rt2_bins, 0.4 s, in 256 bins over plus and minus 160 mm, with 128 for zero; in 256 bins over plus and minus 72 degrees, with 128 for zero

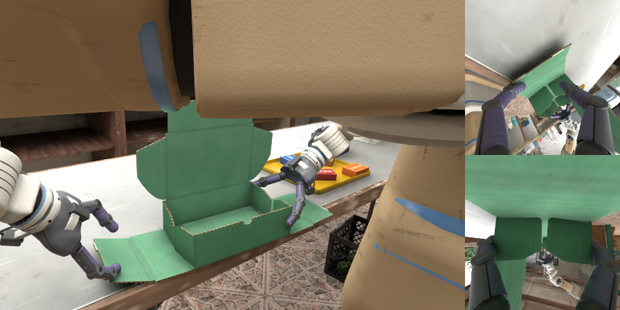R 444 -82 839, 9 83 -55, -99 10 -1, 126, tips 0 -80 142, 0 83 140. L 463 255 856, 23 -64 -73, 82 -29 50, 57, tips 0 37 146, 0 -36 146. Base. Camera -18 402 1183, 73 -60 -32, -63 -78 4

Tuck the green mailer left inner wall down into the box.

0 128 128 128 128 128 128 0 128 128 128 128 128 128 128 126 128 128 128 128 139 128 128 128 128 127 128 128 128 128
